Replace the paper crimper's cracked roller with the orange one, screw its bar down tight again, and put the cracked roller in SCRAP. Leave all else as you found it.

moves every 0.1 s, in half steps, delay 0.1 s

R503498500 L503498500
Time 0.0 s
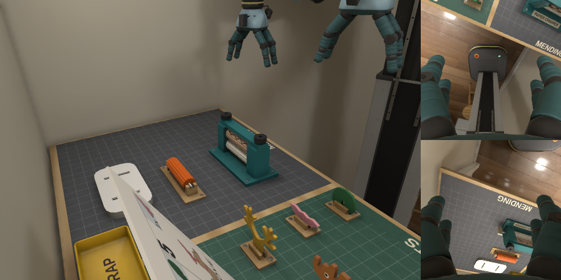C527 R529553476500600500576500435111t519434631i519566631m481566631r481434631e584507528 L569536397500600500424500565112t519566631i519434631m481434631r481566631e644478378

B502502497
B508507488
B517513476
B525520464
B533526454
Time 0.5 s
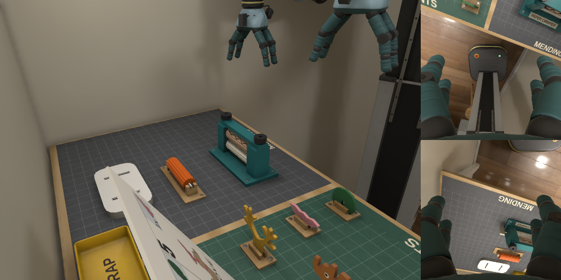C527 R529552477500600500572500431111t519434631i519566631m481566631r481434631e586508526 L566535396500600500428500569112t519566631i519434631m481434631r481566631e640478374

B539530444
B545534437
B549537431
B553539426
B555539424
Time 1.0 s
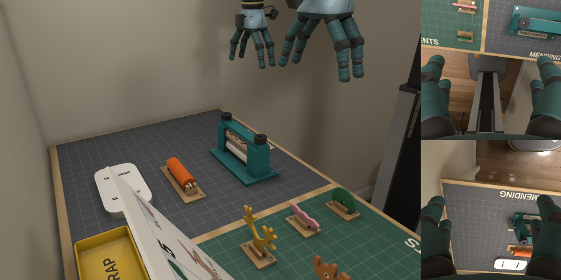C527 R528553474500600500555500416111t519434631i519566631m481566631r481434631e595508510 L546536386500600500445500584112t519566631i519434631m481434631r481566631e615478350

B555539424
B553538426
B550537430
B545534435
B540531443
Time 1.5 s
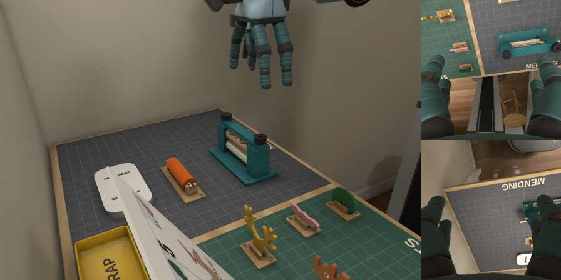C527 R526553471500600500530500404111t519434631i519566631m481566631r481434631e601508489 L519536383500600500470500596112t519566631i519434631m481434631r481566631e575478329

B534526452
B527521462
B518515473
R505500504 B510508485
hold
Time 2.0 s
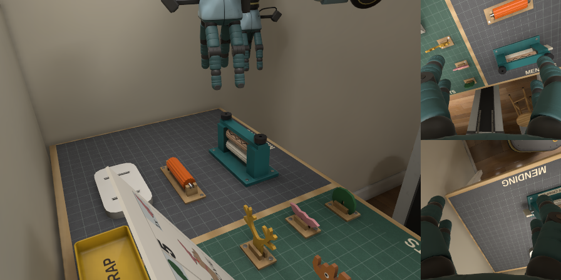C527 R525553470501600500515500401111t519434631i519566631m481566631r481434631e602507475 L504536384501600500485500599112t519566631i519434631m481434631r481566631e550478322

hold
hold
L501500498
hold
hold
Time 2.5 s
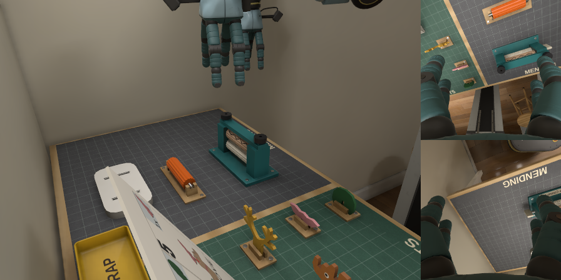C527 R526553472500600500515500401111t519434631i519566631m481566631r481434631e602507475 L505536385500600500485500599112t519566631i519434631m481434631r481566631e548478322

hold
hold
hold
Re498492519
R501498498e494474557
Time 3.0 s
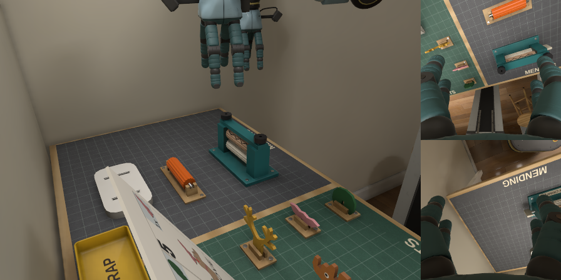C527 R526553471500600500515500401111t519434631i519566631m481566631r481434631e602507475 L505536385500600500485500599112t519566631i519434631m481434631r481566631e548478322

Re489454595
Re480434616
Re470420621
R504498498e461408616
Re450398607
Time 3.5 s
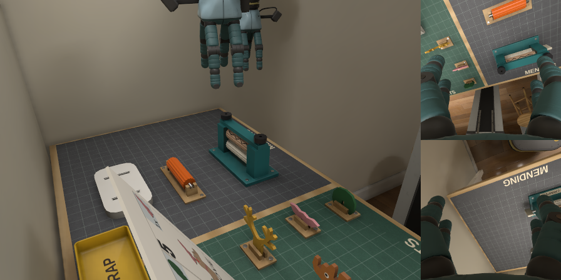C527 R525553471500600501515501401111t519434631i519566631m481566631r481434631e599499491 L505536385500600500485500599112t519566631i519434631m481434631r481566631e548478322

Re441392596
Re433386584
R504500498e427384569
R504498498e425390553
Re430398538
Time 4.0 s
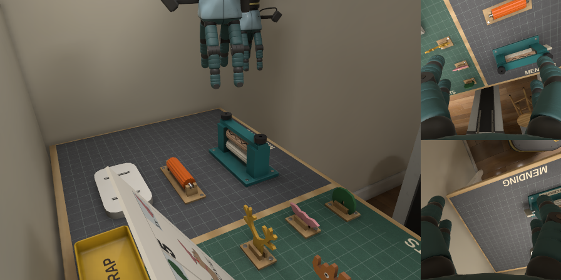C527 R525553471500600501515501401111t519434631i519566631m481566631r481434631e588478510 L505536385500600500485500599112t519566631i519434631m481434631r481566631e548478322

Re437410526
Re446426515
Re460444508
Re469460503
Re476470501
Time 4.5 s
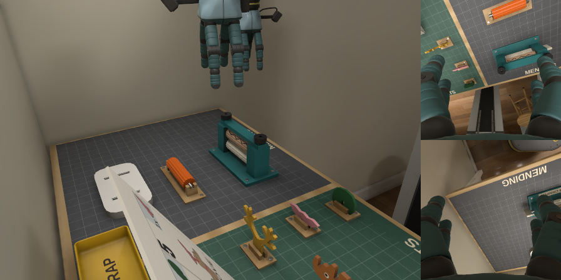C527 R525553471500600500515500401111t519434631i519566631m481566631r481434631e576461515 L505536385500600500485500599112t519566631i519434631m481434631r481566631e548478322

Re482478500
Re483482499
hold
R504498498500502500500t500503500i500497500m500497500r500503500e486486499 L503498497500498500500t500497500i500504500m500504500r500496500
R505494478500538500500t500512500i500488500m500488500r500512500e483496496 L513494477500472500500t500488500i500512500m500512500r500488500
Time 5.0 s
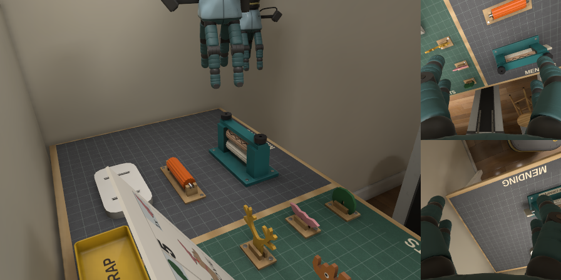C527 R525553471500600500514500401111t519434631i519566631m481566631r481434631e572456515 L505536385500600500485500599112t519566631i519434631m481434631r481566631e548478322

R505488453500584500500t500512500 L528488453500436500500t500488500i500512500m500512500r500488500
R508480418500624500500t500511500i500489500m500489500r500511500 L549480419500408500500t500489500i500511500m500511500r500489500
R510472391500644500500t500511499i500490499m500490499r500510499 L568472390500392500500t500489500i500511500m500511500r500489500
R512468372500652500500t500511500i500489500m500489500r500511500 L579468370500386500500t500489500i500511500m500511500r500489500
R511464364500654500500t500511500i500489500m500489500r500511500 L586466361500384500500t500489500i500511500m500511500r500489500
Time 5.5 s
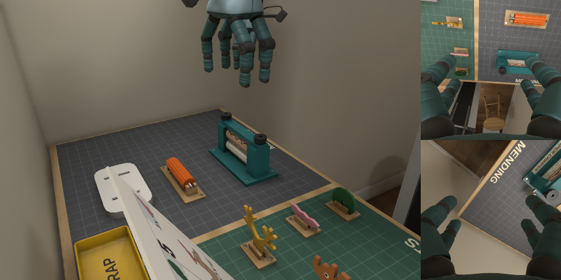C527 R526550459500600500451500413082t519452631i519550631m481550631r481450631e568459514 L512533372500600500441499580082t519549631i519450631m481450631r481550631e553481311

R510464363500656500500t500512500i500488500m500488500r500512500 L587464357498384499500t500489500i500511500m500511500r500489500
R511464364500656500500t500512500i500489500m500489500r500511500 L590464357498384499500t500489500i500511500m500511500r500489500
R511466364499656502500t500512500i500489500m500489500r500511500e444584423 L589464358500384497500t500489500i500511500m500511500r500489500
R511466364499656502500t500510500i500488500m500488500r500512500 L586466361500384497500t500495500i500511500m500511500r500489500
R510464363499656502500t500505500i500490500m500490500r500510500 L577470379498384496500t500495500i500505500m500505500r500495500
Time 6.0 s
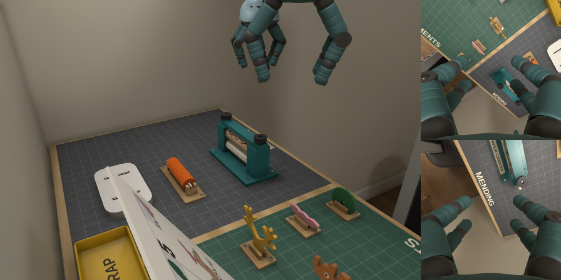C527 R528543432500600500400500500048t519470631i519534631m481534631r481466631e558474503 L528526345499600501401499514050t519532631i519466632m481466632r481534631e573481286

R510464363500658500500t500503500i500494500m500494500r500505500 L563474402498386496500t500498499i500502499m500502499r500498499
R511466364500658500500t500503499i500497499m500497499r500503499e465582373 L542482436498412496500t500490498i500512497m500512497r500488497
R512466370500656500500t500508499i500491498m500491498r500509498e472570368 L524490465t500497499i500505499m500505499r500495499
R510470384499656502500t500501500i500499500m500499500r500502500e485560376 Lt500501500i500501500m500501500r500499500
R509474404499652502500e520568382 Lt500504501i500496501m500496501r500504501
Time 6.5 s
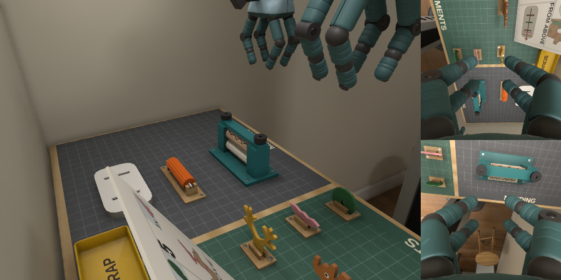C527 R529536404500600501452500588029t519478631i519523630m481523630r481476630e549491480 L538522329500600500411500455033t519525630i519476630m481476630r481524630e590474273

R508482437499618502500e538560407
R507490467500572500500t500498500e534542443 Le502508504
hold
hold
hold
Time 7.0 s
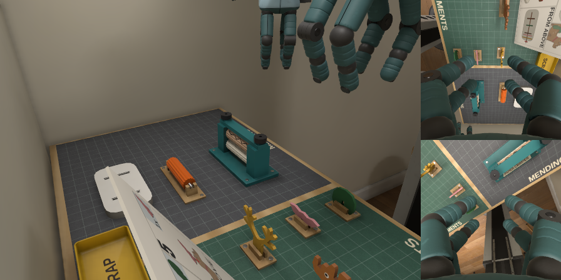C527 R530534394501600500512500599034t519475631i519525631m481525631r481475631e553501463 L538522328500600500412501453040t519528631i519472631m481472631r481528631e590474273

hold
hold
hold
hold
R505498504 L505498504
hold
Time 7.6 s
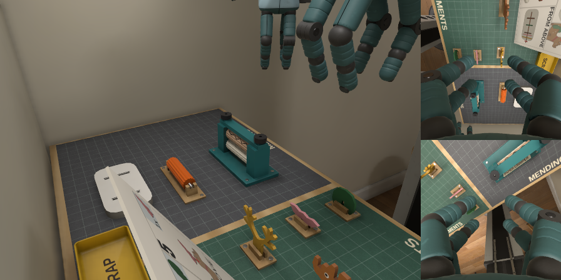C527 R530534394500600500513500599035t519474631i519525631m481525631r481475631e553501463 L538522328500600500412501453040t519528631i519472631m481472631r481528631e590474273

hold
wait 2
R503504503 L503504503
R503516503e500518500 L503516503e500516500
R503534503e500536500 L503532503e500534500
R502550501e500550500 L502550501e500550500
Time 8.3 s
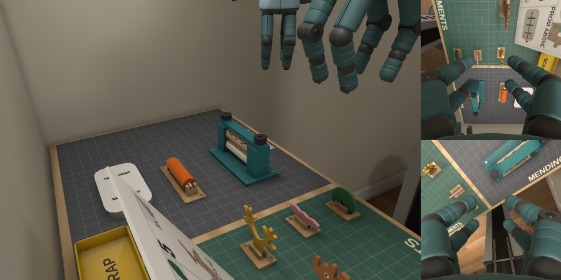C527 R530534394500600500513500599035t519474631i519525631m481525631r481475631e554502463 L538523329501600500412501453040t519528631i519472631m481472631r481528631e591475274

R502564501e503556503 L502564501e502556501
R502564501e503556503 L502564501e502558501
R502560501e502556501 L502560501e500556500
R502556501e500556500 L503554503e500556500
R502554501e500556500 L502554501e500556500
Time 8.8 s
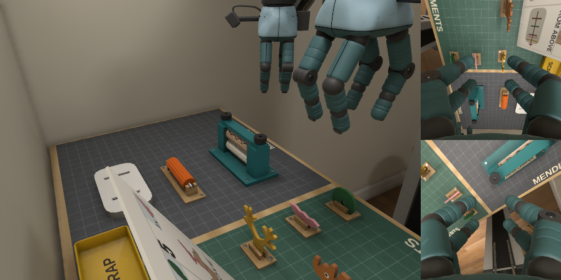C527 R530546394500600500513500599035t519474631i519525631m481525631r481475631e554512463 L538534329501600500412501453040t519528631i519472631m481472631r481528631e591485274

R502554501e500556500 L502552501e500556500
R503552503e499554502 L502552501e500556500
R503552503e499554502 L503552503e500554500
R502552501e499554502 L503552503e500554500
R502552501e500554500 L503552503e500554500
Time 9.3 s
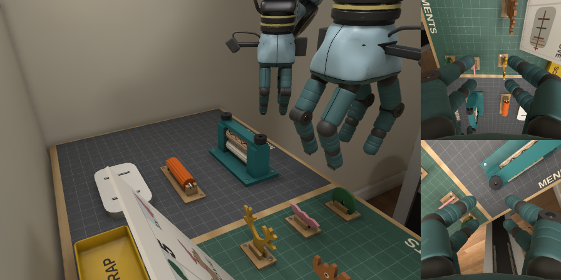C527 R531557394500600500513500599035t519474631i519525631m481525631r481475631e554523463 L538545329501600500412501453040t519528631i519472631m481472631r481528631e591496274

R502548501e498554499 L502548501e498554499
R502538501e496552499 L502538501e497550500
hold
R502510501
hold
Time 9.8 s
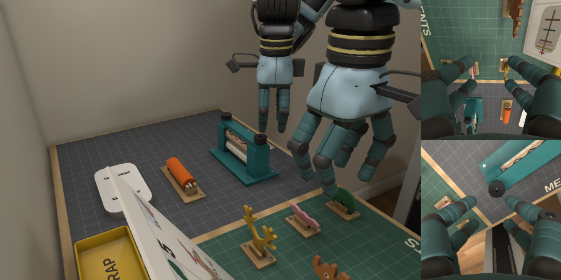C527 R530566394500600500513500599035t519474631i519525631m481525631r481475631e554533463 L538554329501600500412501453040t519528631i519472631m481472631r481528631e591506273

hold
hold
R503522513499492502500
R502540523499486502500
R502552523500486500500
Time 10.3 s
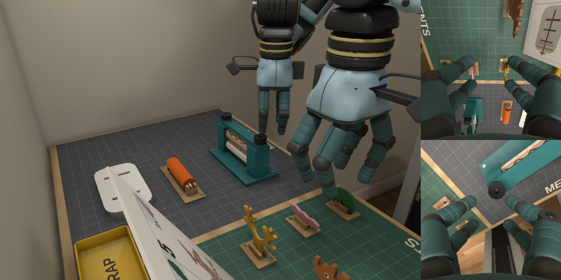C527 R531567395500600500511500599035t519474631i519525631m481525631r481475631e554534463 L538554328501600500412501453040t519528631i519472631m481472631r481528631e590506273

R503548515500490500500
R502538507
R503524503 L502500501
R502514501
Rt500506500i500495500m500495500r500505500
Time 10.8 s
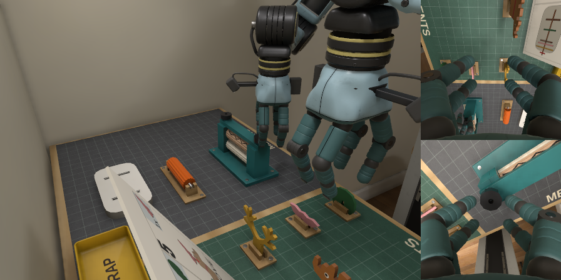C527 R531575397500600500505500600035t519474631i519526631m481525631r481475631e556534467 L538554329501600500412501453040t519528631i519472631m481472631r481528631e590506273

Rt500510500
Rt500505500i500495500m500495500r500505500
Rt500505500i500495500m500495500r500505500
Rt500499500i500495500m500495500r500505500
Rt500506498i500490497m500491497r500509497
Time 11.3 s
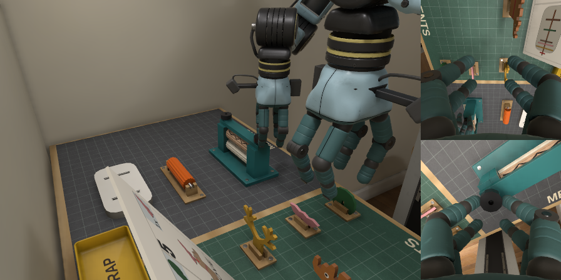C527 R531576397500600500505500600023t519481631i519521632m481519631r481481631e557534467 L538554329501600500412501453040t519528631i519472631m481472631r481528631e590506273

Rt500519492i500473487m500475488r500525488
Rt500528485i500461475m500464476r500536476
R502500504500492500500t500526487i500463478m500472482r500527482
R500498510500450500500t500525488i500465480m500479487r500520487
R499498517499404502500t500523490i500466482m500481489r500519489e467470530
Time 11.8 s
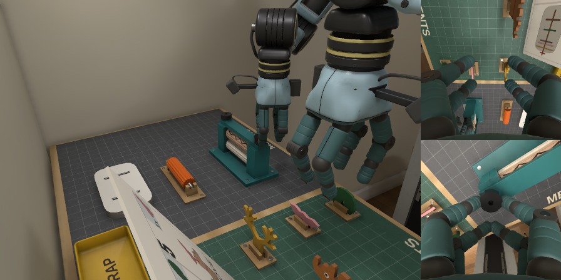C527 R531576397500600500503500600019t519483630i519518631m481505626r481495626e556534468 L538554329501600500412501453040t519528631i519472631m481472631r481528631e590506273

R495498522499368502500i500467482m500482489r500518489e457458540
R491498524500350500500t500522491i500468483m500482490r500517490e453452539
R485498521500342500500t500521491i500468484m500483491e455450533
R480498517500340500500t500520491i500470484m500485491r500516491e457450527
R477498512500340500500t500519492i500471486m500486492r500514492e459452518
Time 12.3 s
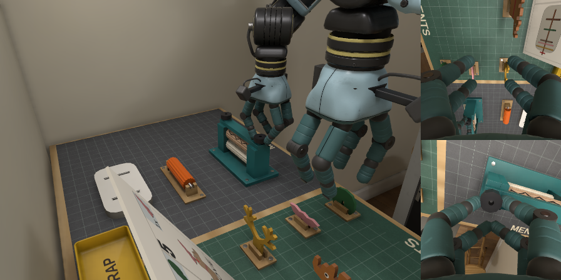C527 R529576401500600500423499564019t519483630i519519631m481505626r481495626e549527474 L538554329501600500412500453040t519528631i519472631m481472631r481528631e590507273

R476498506500340500500i500472487m500487493r500513493e460454511
R476498501500340500500t500518493i500473487e461456504
R475498495500338500500m500488494r500512494
R478498489500338500500t500517493i500474488
R482498485500340500500m500489494r500511494
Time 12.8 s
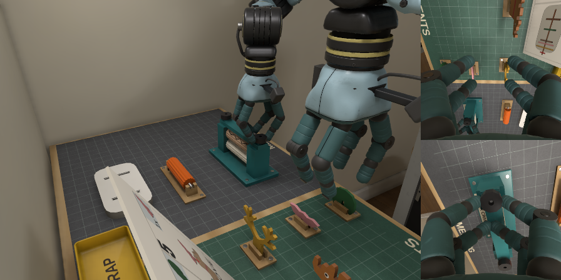C527 R524576402500600500408500460019t519483630i519519631m481506627r481495627e541518476 L538554329501600500412500453040t519528631i519472631m481472631r481528631e590507273

R487498479500340500500t500517494i500475489
R491498477500340500500t500516494m500490495r500511495
R498498475500340500500r500510495
R503500474500340500500i500476489e470468473
R509498474500338500500e470466473
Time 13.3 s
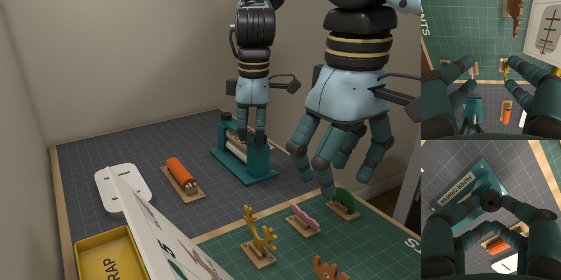C527 R521576398500600500494500400020t519482631i519518631m481506627r481494627e535512473 L538554329501600500412501453040t519528631i519472631m481472631r481528631e590507273

R515498476500338500500t500515494i500477490m500491495r500509495
R519498480500340500500
R524500484500340500500m500492496
R527500489500340500500
R529500493500340500500m500491495
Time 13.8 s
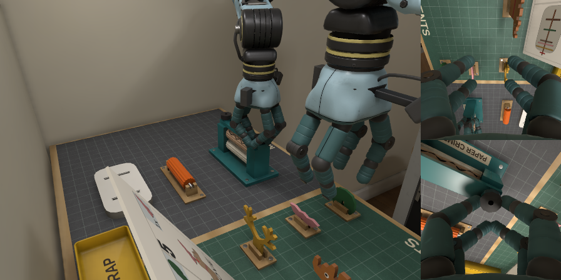C527 R523576393500600500586500449020t519482631i519518631m481506627r481494627e530506468 L538554329501600500412501453040t519528631i519472631m481472631r481528631e591506273

R530498501500340500500
R529498506500340500500e484464494
R527498512500340500500
R524498515500346500500t500512496i500482493m500493497r500507497
R518500515500382500500t500504499i500494498m500498499r500502499
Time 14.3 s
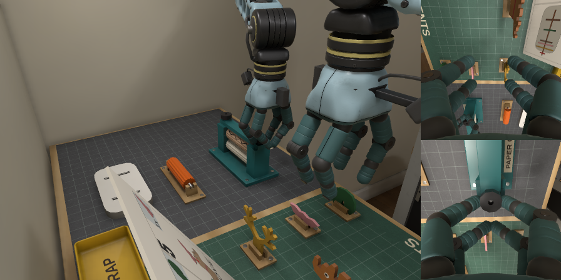C527 R528576393500600500584500554020t519482631i519518631m481506627r481494627e527500467 L538554329501600500412501453040t519528631i519472631m481472631r481528631e591506273

Rt500499500i500501500m500501500r500499500
R502500501500510500500t500497500i500503500m500503500r500497500
R492500494500580500500t500495500i500505500m500505500r500495500
R485500490500628500500t500495500i500506500m500511502r500489502
R479498491500648500500i500502500m500512503r500488503
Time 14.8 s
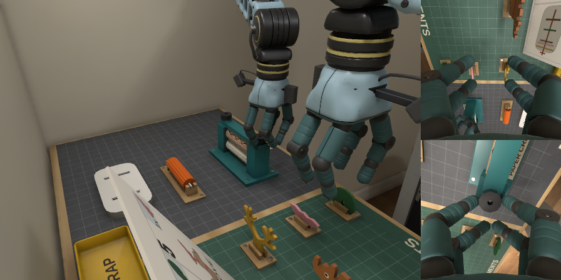C527 R529576394500600500576500565028t519477631i519522631m481510627r481490627e527498467 L538554329501600500412501453040t519528631i519472631m481472631r481528631e590507273

R477498494500656500500t499500500m500511503r500489503
R476498498500658500500r500493502
R478500505500660500500t500501500m500504501r500495501e513526506
R478500511500660500500r500497501e514524511
R482500516500660500500m500502501e516524516
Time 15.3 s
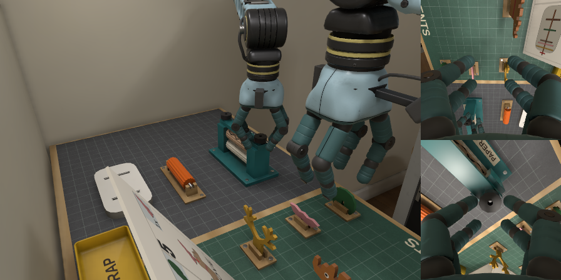C527 R524576393500600500594500465031t518476631i519524631m481522630r481478631e529504467 L538554329501600500412501453040t519528631i519472631m481472631r481528631e590507273

R483500520500660500500e519526518
R488500524500660500500e522526521
R494500526500662500500e524526525
R498500527500662500500
R504500527500660500500
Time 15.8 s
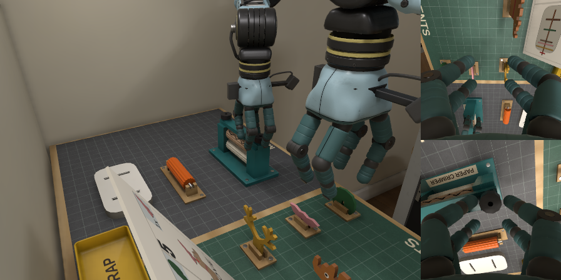C527 R521576397500600500511500401031t519476631i519524631m481524631r481477631e533509471 L538554329501600500412501453040t519528631i519472631m481472631r481528631e590506273

R510500526500660500500
R515500523502660501500
R519500521502660501500
R523498516500660500500e532532511
R525498510500660500500e532534508
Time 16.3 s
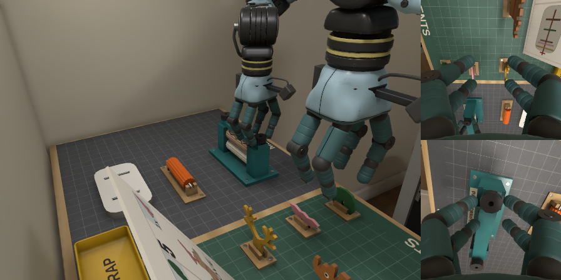C527 R523576401500600500416500445031t519476631i519524631m481524631r481477631e539516475 L538554329501600500412501453040t519528631i519472631m481472631r481528631e590507273

R527500505500660500500e533536501
R527500499500660500500
R526500493500660500500
R525500489500660500500
R521500484500660500500
